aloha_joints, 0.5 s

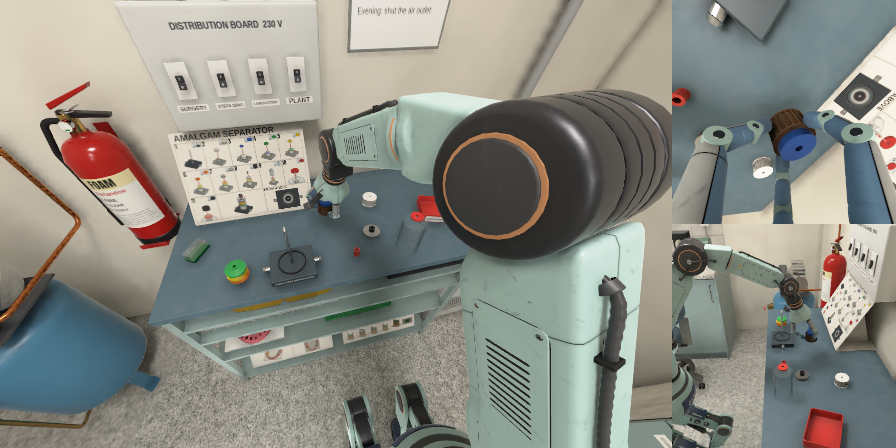R joints -12 16 90 -3 42 3, 569 117 120, 34 7 -94, 92 17 35, 47, tips 0 -25 147, 31 15 147, -32 16 147. Torso joints 161. Base. Head -11 46. Camera 60 194 573, 68 -14 -72, -20 -98 0
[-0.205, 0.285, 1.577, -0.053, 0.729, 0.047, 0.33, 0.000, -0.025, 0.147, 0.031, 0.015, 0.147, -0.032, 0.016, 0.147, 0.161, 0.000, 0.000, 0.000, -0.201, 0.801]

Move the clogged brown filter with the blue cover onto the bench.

[-0.173, 0.396, 1.622, -0.051, 0.564, 0.039, 0.23, 0.000, -0.025, 0.147, 0.013, 0.012, 0.142, -0.013, 0.012, 0.142, 0.161, 0.000, 0.000, 0.000, -0.203, 0.800]
